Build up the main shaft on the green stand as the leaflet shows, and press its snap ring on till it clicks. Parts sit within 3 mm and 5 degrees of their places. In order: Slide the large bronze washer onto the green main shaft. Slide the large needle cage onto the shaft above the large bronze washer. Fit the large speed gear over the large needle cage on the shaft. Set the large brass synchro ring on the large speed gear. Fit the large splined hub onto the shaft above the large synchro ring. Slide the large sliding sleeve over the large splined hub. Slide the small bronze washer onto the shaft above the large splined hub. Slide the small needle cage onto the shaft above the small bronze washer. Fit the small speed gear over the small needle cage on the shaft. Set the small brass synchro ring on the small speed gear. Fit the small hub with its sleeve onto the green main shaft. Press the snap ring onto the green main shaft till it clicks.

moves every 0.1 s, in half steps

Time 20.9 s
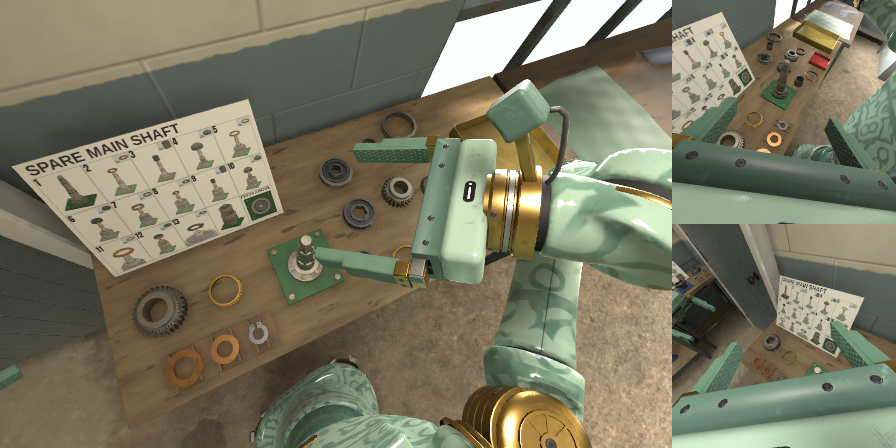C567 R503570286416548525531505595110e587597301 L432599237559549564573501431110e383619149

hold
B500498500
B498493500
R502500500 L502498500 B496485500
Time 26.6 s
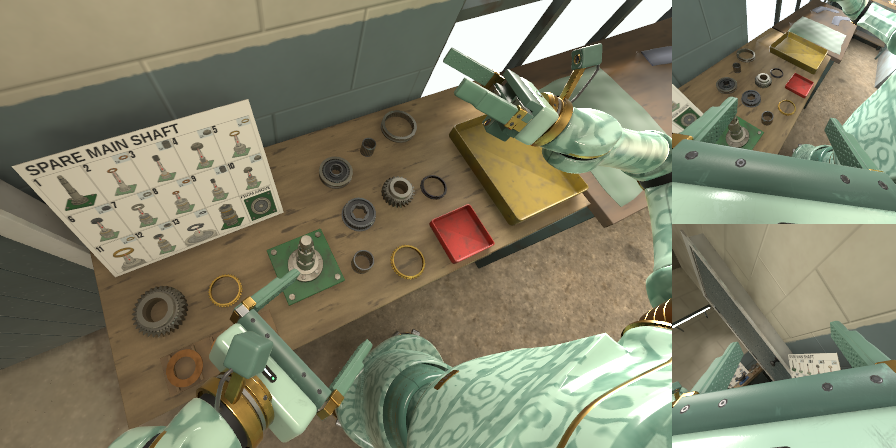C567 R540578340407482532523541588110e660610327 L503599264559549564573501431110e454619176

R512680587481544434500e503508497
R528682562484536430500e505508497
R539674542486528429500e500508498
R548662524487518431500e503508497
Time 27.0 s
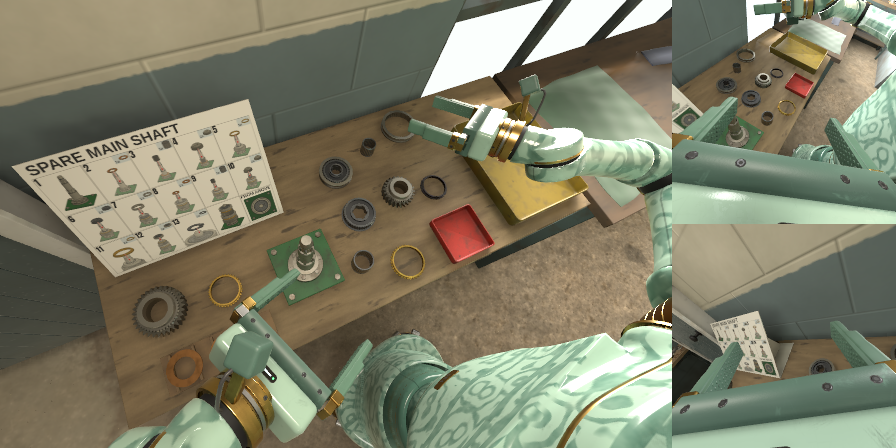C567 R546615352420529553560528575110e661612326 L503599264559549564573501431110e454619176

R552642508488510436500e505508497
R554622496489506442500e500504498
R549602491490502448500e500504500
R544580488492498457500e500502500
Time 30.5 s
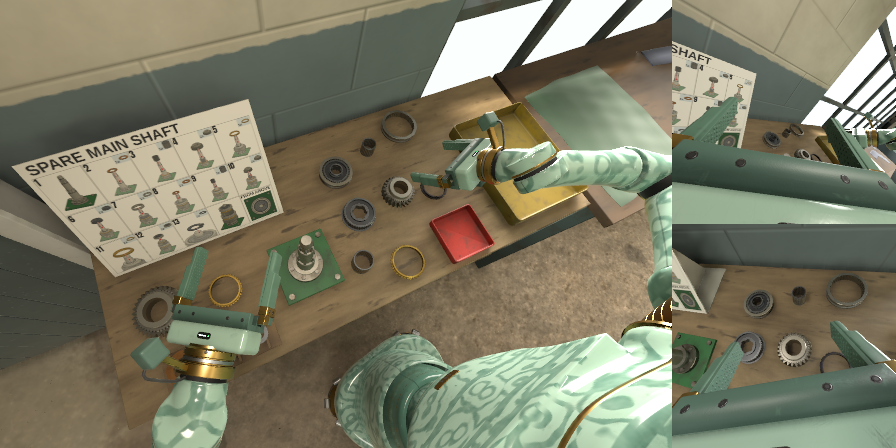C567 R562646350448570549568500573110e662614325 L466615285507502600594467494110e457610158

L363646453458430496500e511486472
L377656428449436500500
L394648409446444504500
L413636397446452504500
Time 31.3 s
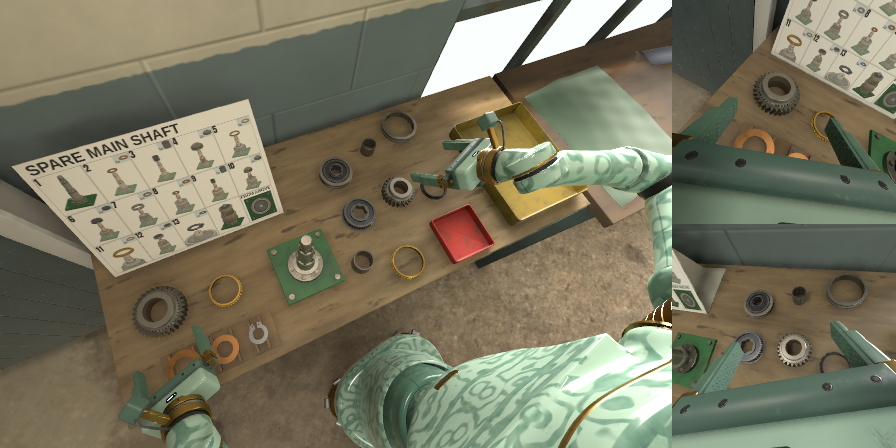C567 R562646350448570549568500573110e662614325 L432666249448559562574495567110e461604149

L489534450477488501500
L495516476
hold
L500500500
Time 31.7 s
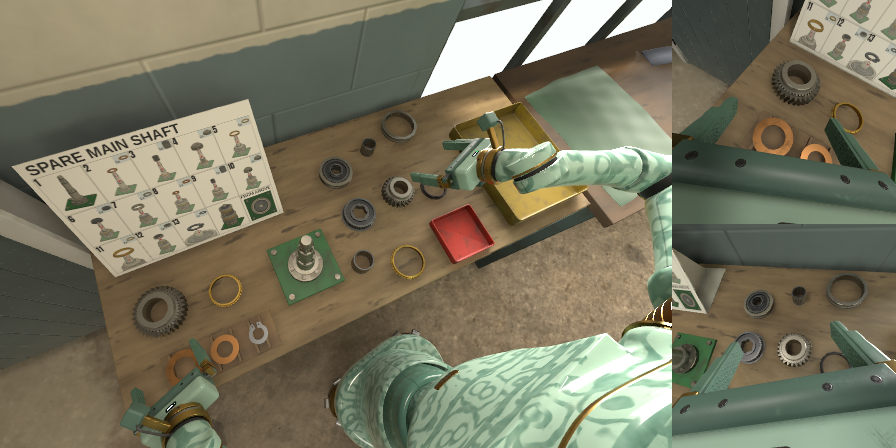C567 R562646350448570549568500573110e662614325 L431669245445563556571500570110e461603148

L500498500
hold
hold
hold
L502498500
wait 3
R494490492499502498500 L503506497498500500476
R485476484495504495500 L505518495
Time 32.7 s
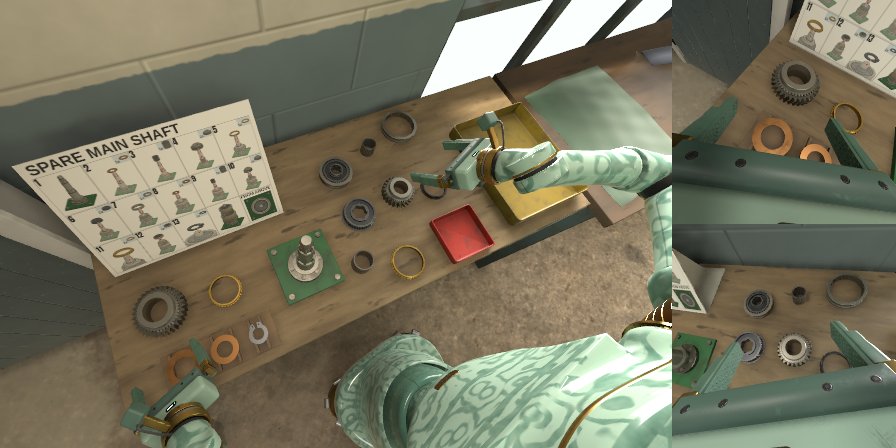C567 R561646350449571549569500572110e661614325 L431669245445563555571500570098e461604148

R470456470492506492500 L506534491
R458442461490508491500 L509544490
R451432456490508489500 L509538490
R452434458490508489500 L506526493
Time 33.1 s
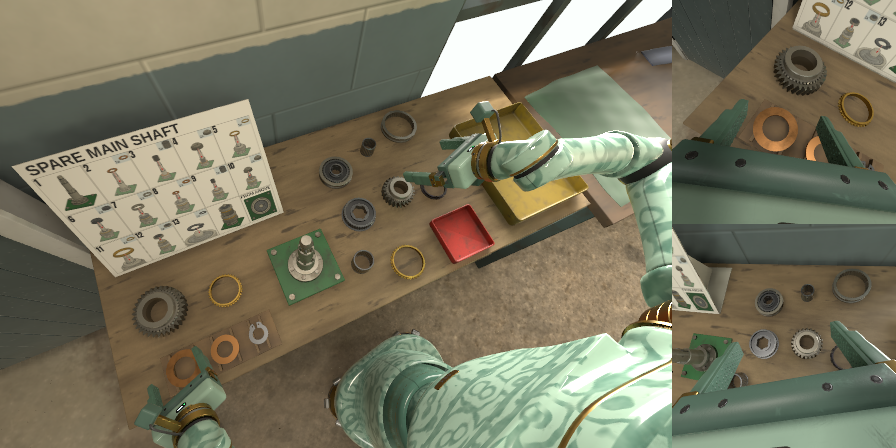C567 R554635342456577546573501569110e647608331 L433677243445563555571500570086e461606149

R465448467492506492500 L503512495
R478466478495504495500
R490482489
L502498500
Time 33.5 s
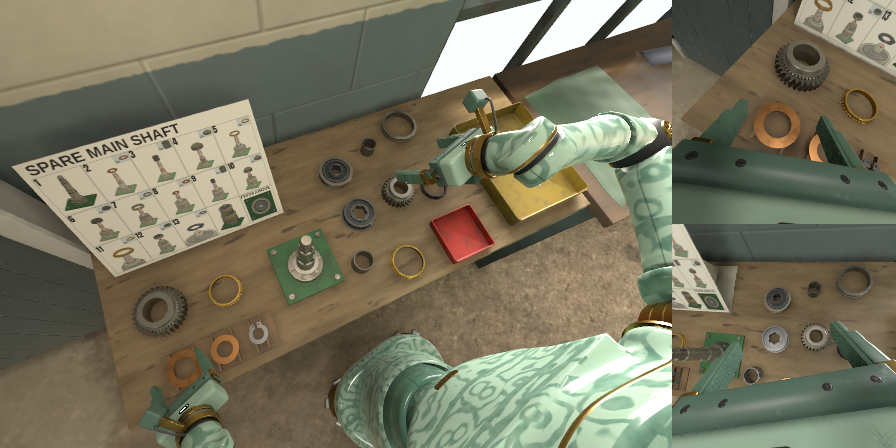C567 R548627337460580544575500566110e636601334 L433679242445563555571500570086e461607149

hold
hold
L498514501500506500500
L493530504500512500500
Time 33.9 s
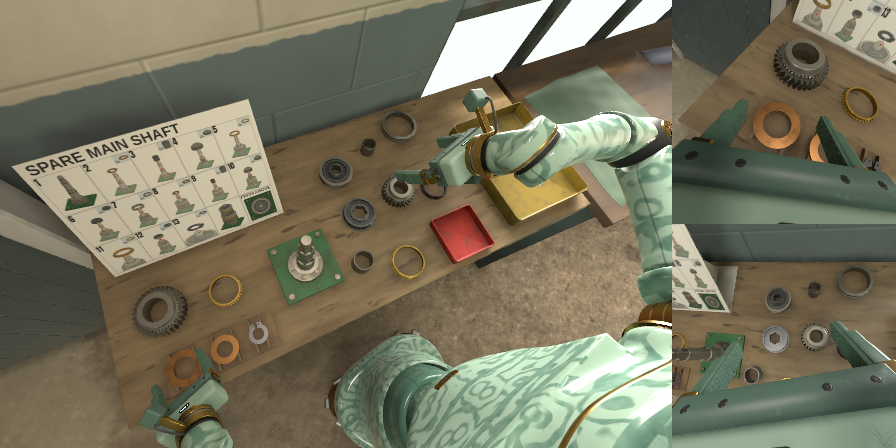C567 R548627338460580544575500567110e636601334 L433681243447563556573500568086e461607150

L491540504500514500500
L493542504500514500500
L498540501
L500532500
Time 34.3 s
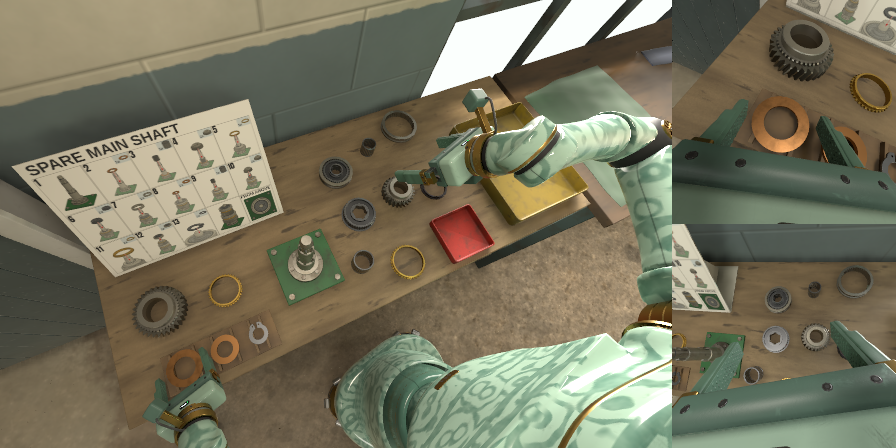C567 R548627338460580544575500567110e636601334 L431689244451563560578500563086e460612151

L500516498
hold
hold
L500498500500500500460
L500500500502500500460
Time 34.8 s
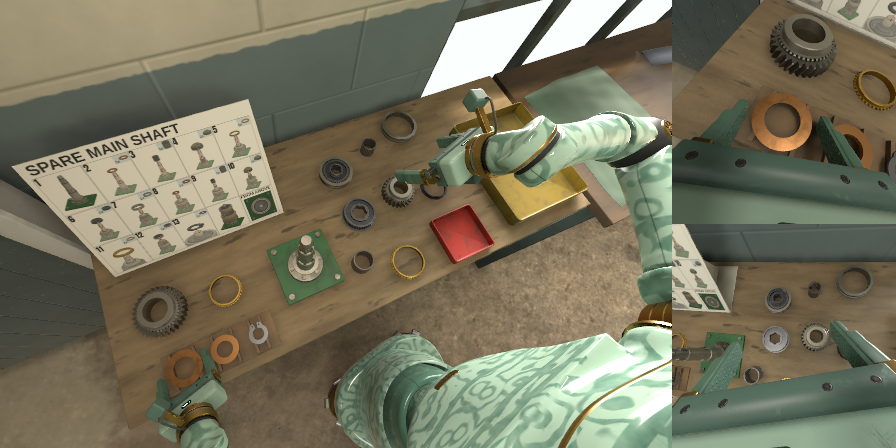C567 R548627338460580544575500567110e636601334 L431691244451563560578500563081e460613152

L500500500502500500460
L500500498500500500490
L500496500500500500490
L502482500500500500490
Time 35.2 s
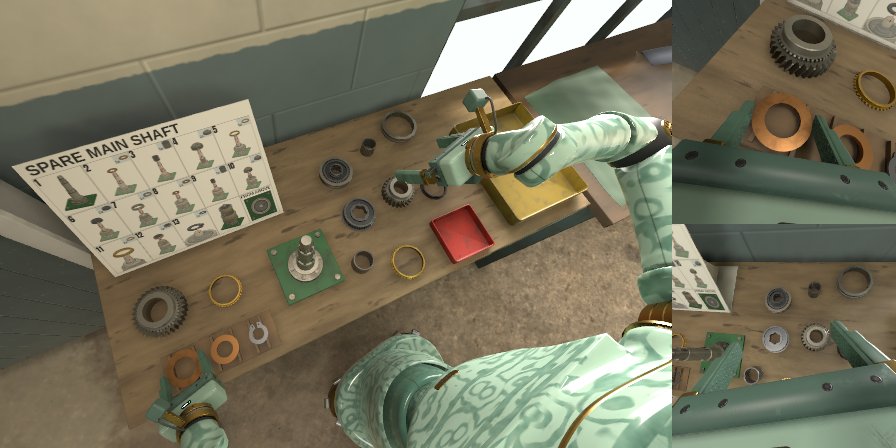C567 R548627338460580544575500567110e636601334 L431691244451563561578500563073e460613152

L503464505
L513444515
L522432530
L538430550
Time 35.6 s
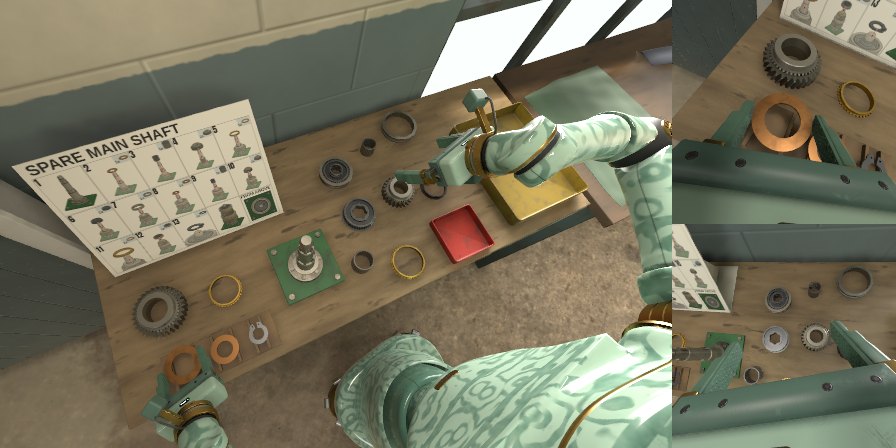C567 R548627338460580544575500567110e636601334 L434681247451563561578500563073e460609151

L548432567500502500500
L556434575e484524543
L558434577
L558432577500502500500
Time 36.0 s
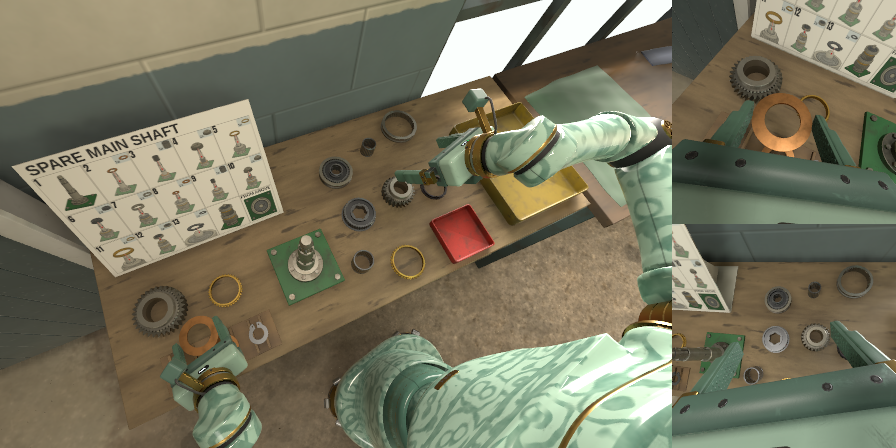C567 R548627338460580544575500567110e636601334 L444667261452563561578500562073e457614159

L560434578
L560432578502502500500
L562434578502502500500
L565436575500504500500
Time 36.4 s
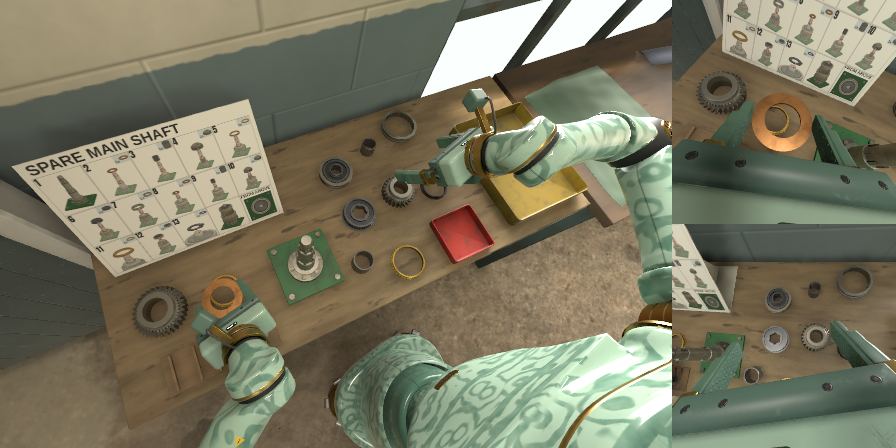C567 R548627338460580544575500567110e636601334 L457653278453563562579500561073e454621177

L567438573500506500500
L571442572500508500500
L579446568502510500500
L585458557502514500500
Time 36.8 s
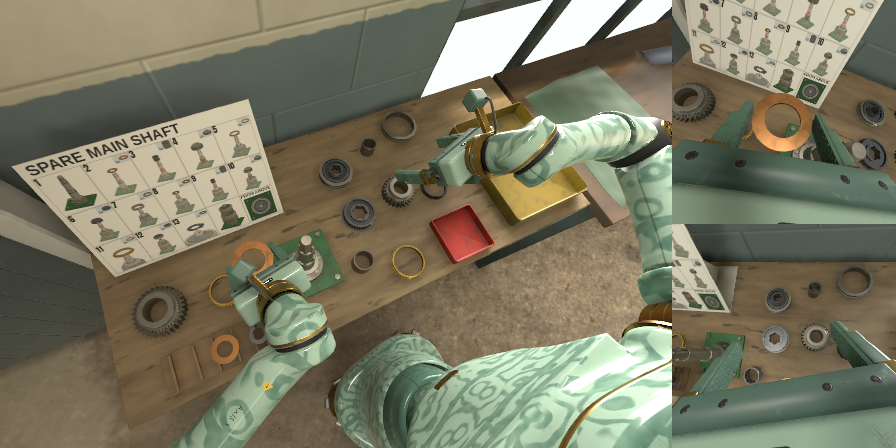C567 R548627338460580544575500567110e636601334 L472641293456563564583500556073e455624199

L589470548502518500500
L588484537500520498500
L580494527500520498500
L556506515500514500500
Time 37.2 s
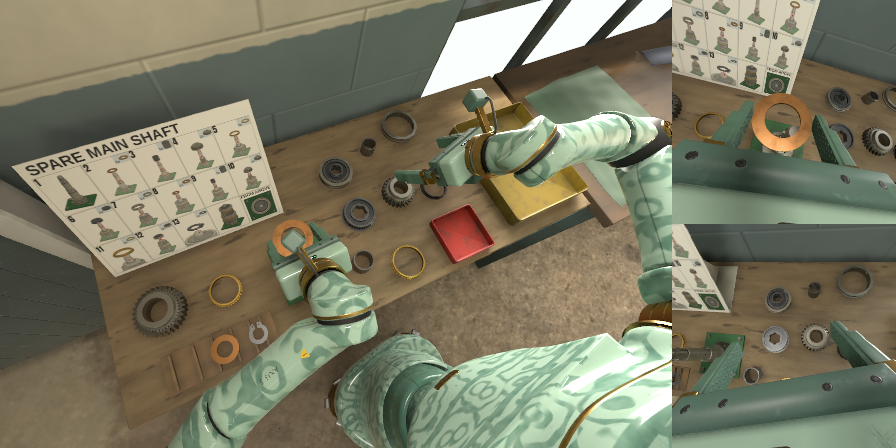C567 R548627338460580544575500567110e636601334 L490637301465563569589500545073e460624214

L529514507500508500500
L510512500
L502504499
hold
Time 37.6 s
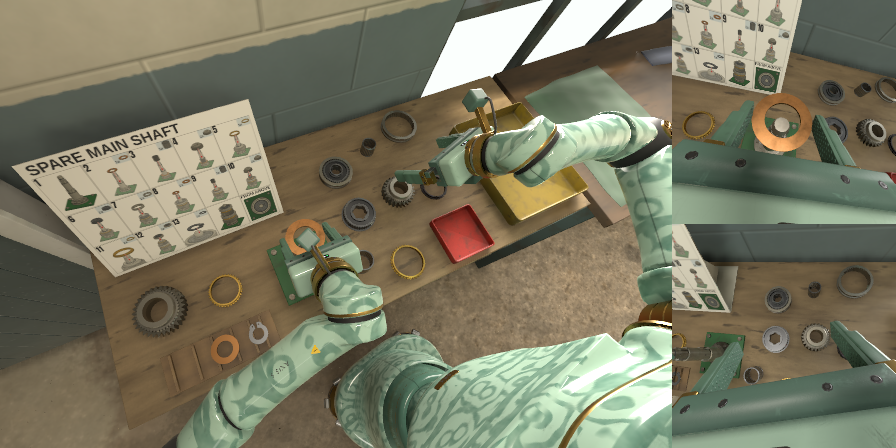C567 R548627338460580544575500567110e636601334 L494639302468563570591500542073e461626215

hold
L502514499
L502534499502500500500
L502556499
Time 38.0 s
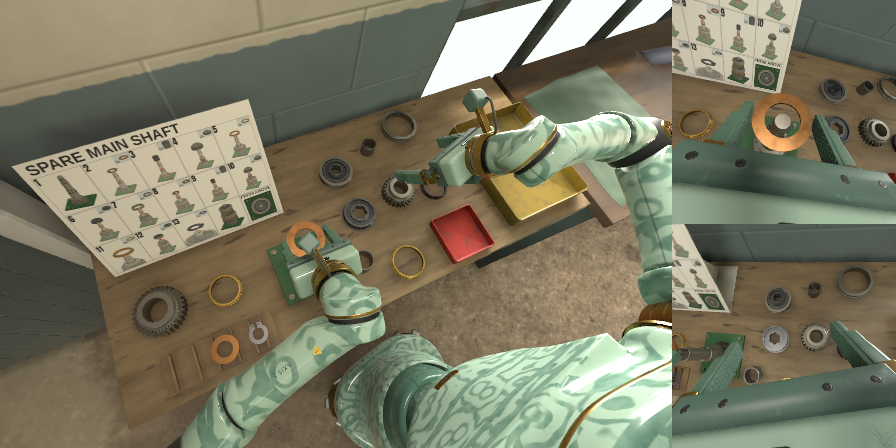C567 R548627338460580544575500567110e636601334 L494644302468563571591500542073e461628214

L502570499
L502578499
L502578499
L501564496
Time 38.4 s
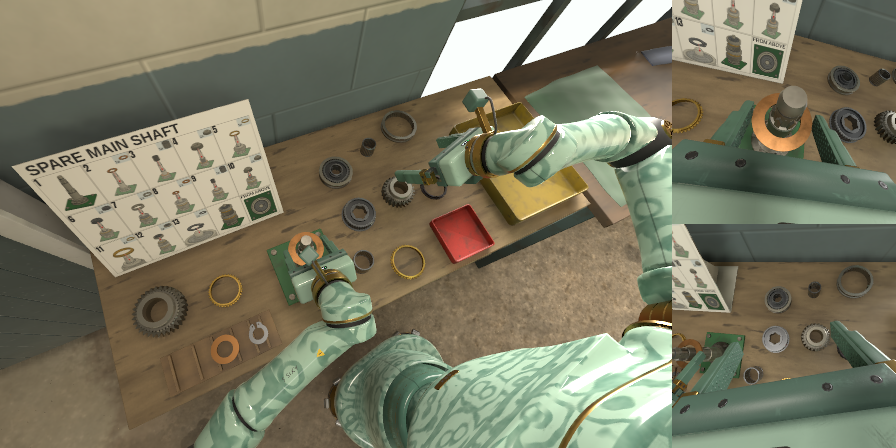C567 R548627338460580544575500567110e636601334 L494660302468563571591500542073e463635210

L501546496
L500524498
hold
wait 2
L500500498
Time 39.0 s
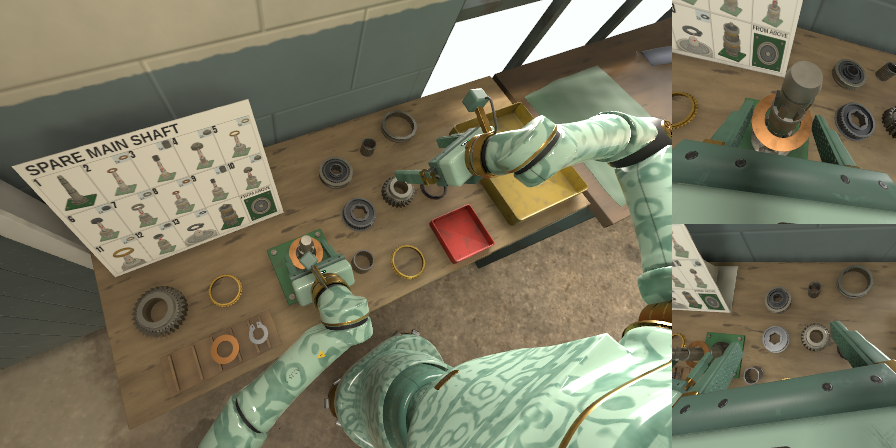C567 R548627338460580544575500567110e636601334 L494665302468563571591500542073e464638208

L500506500
L500510500
L500510500
L500510498
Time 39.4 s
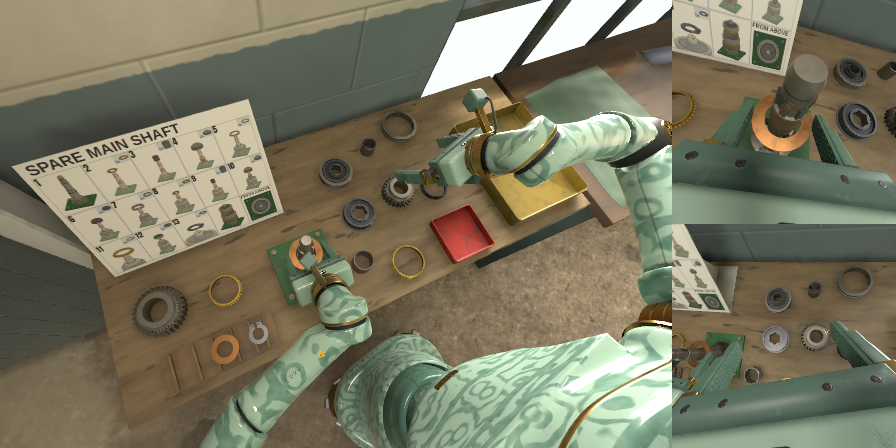C567 R548627338460580544575500567110e636601334 L494667302468563571591500542073e464638208

L500512498
L500510498
L500510498
L500510500
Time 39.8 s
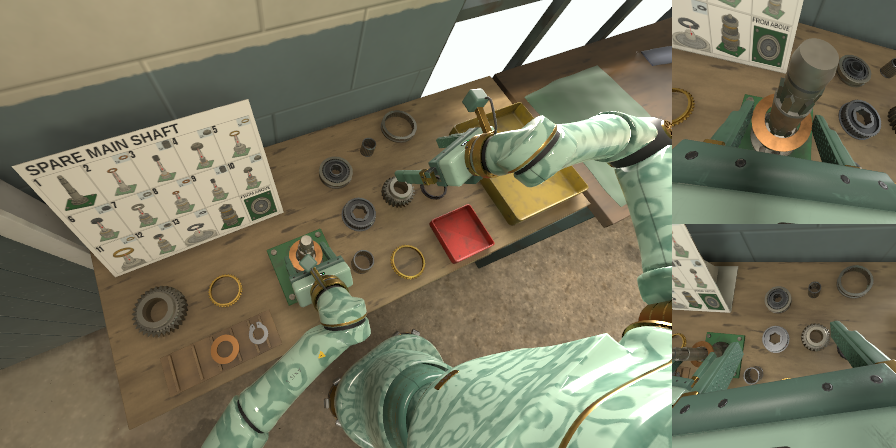C567 R548627338460580544575500567110e636601334 L494669302468563571591500542073e465639208

L500510500
L502510499
L502510499
L500510500
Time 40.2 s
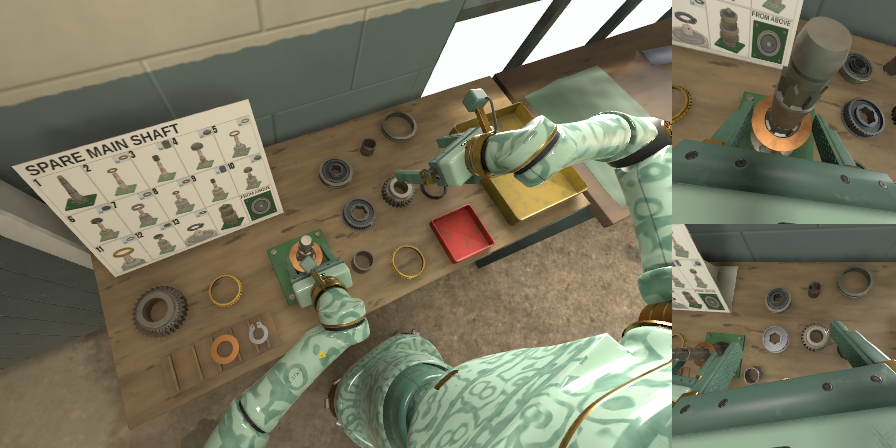C567 R548627338460580544575500567110e636601334 L494671302468563571591500542073e465640207

L500510500
L500510498
L500512498
L500512498
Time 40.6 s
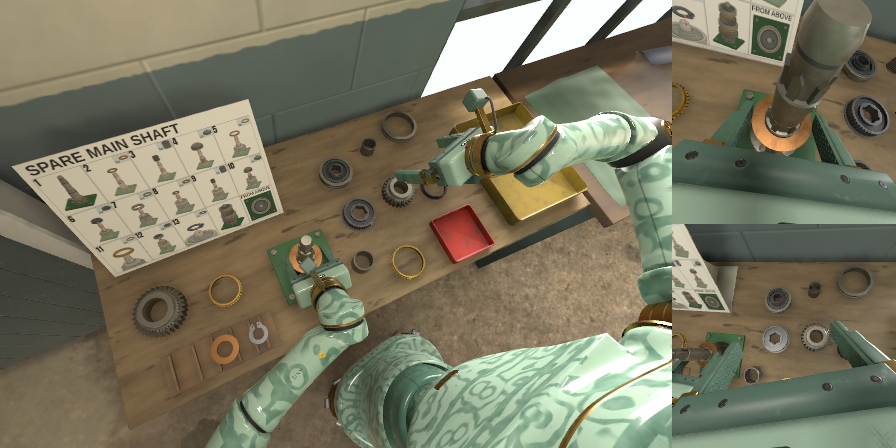C567 R548627338460580544575500567110e636601334 L494674302468563571591500542073e465641207

L500510500
L500510500
L500510500
L500510498
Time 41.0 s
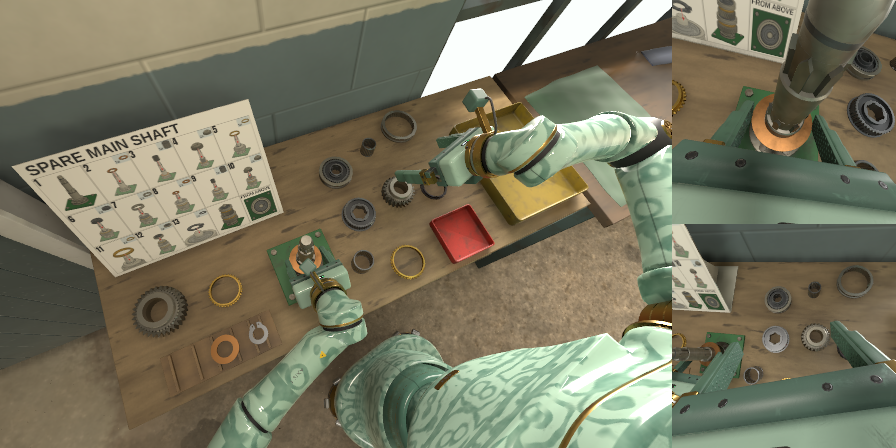C567 R548627338460580544575500567110e636601334 L494677302468563571591500542073e466642206

L500510498
L502510500
L502510500
L500510498
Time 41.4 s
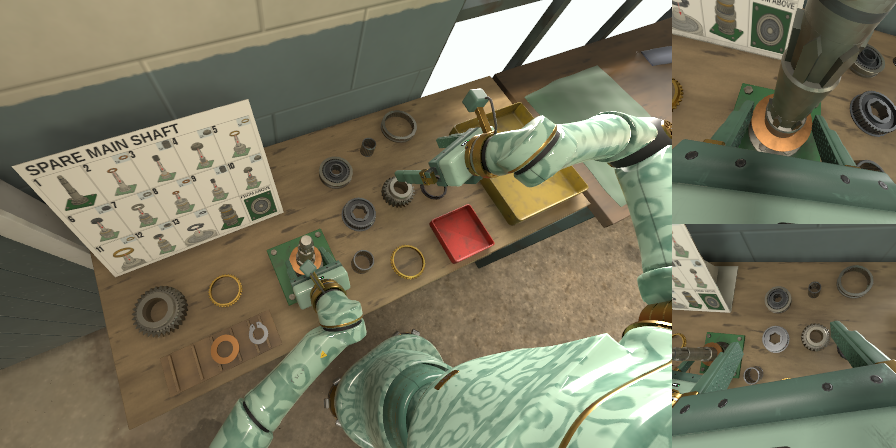C567 R548627338460580544575500567110e636601334 L494679302468563571591500542073e466642206

L500512498
L500510498
L500510500
L500510500
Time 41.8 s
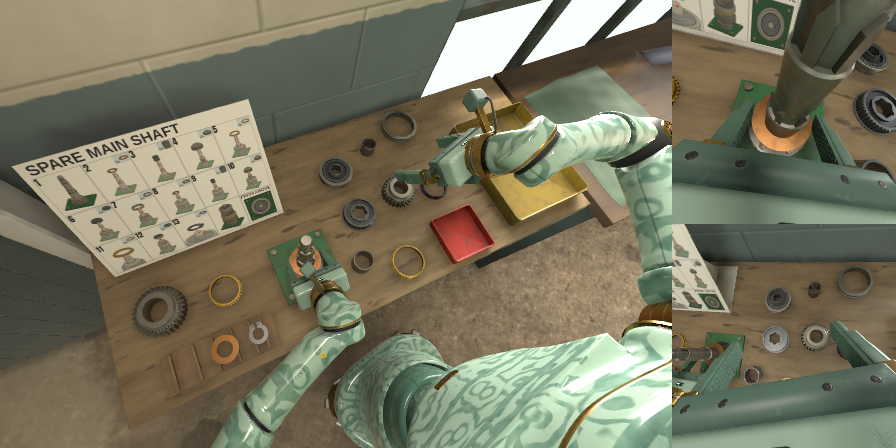C567 R548627338460580544575500567110e636601334 L494681302468563571591500542073e467643206

L502510500
L500510498
L500510498
L500508500
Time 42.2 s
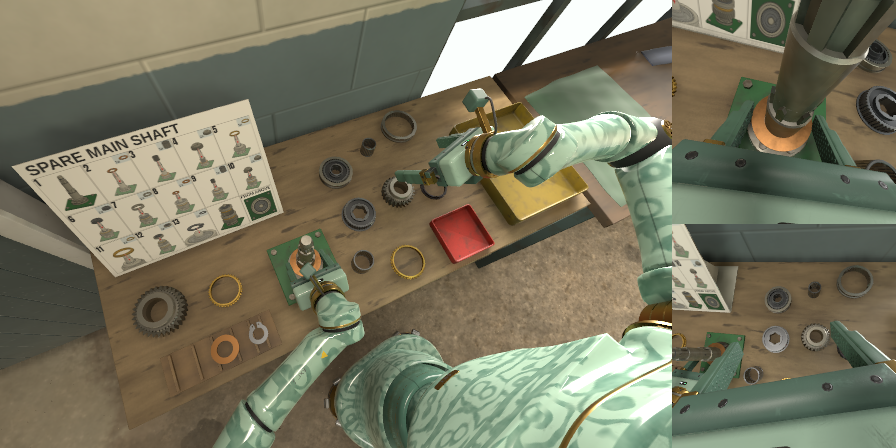C567 R548627338460580544575500567110e636601334 L494683302467562571591500542073e467644206

hold
R500500500
L500500500500500500500
hold
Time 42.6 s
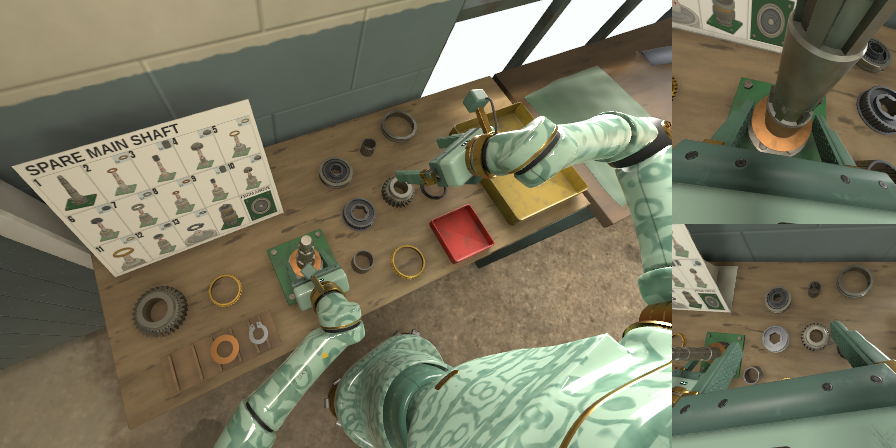C567 R548627337460580544575500567110e636601334 L494683302467562571591501542073e467644206

hold
hold
hold
L500500500500500500512
hold
